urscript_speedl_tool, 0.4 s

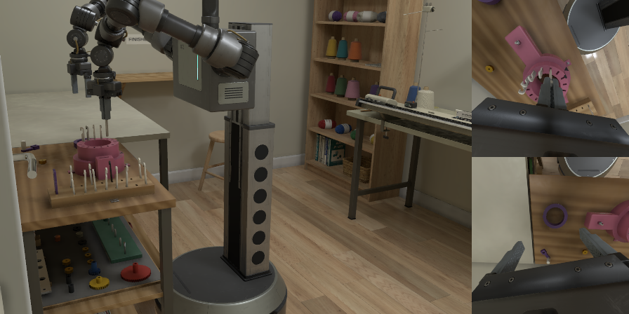R -605 311 1896, 0 100 0, 66 0 -75, 110. L -448 353 1652, 0 100 0, 95 0 -32, 3. Base. Camera 531, 0 29 96, 100 -2 0

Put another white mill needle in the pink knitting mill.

speedl(in_tool([0.000, 0.000, 0.000, 0.00, 0.00, 0.00]), a=5) # right
rq_move(0) # right
speedl(in_tool([-0.001, 0.000, 0.051, 0.00, 0.00, 0.00]), a=5) # left
rq_move(255) # left
set_base([0.000, 0.000, 0.000])
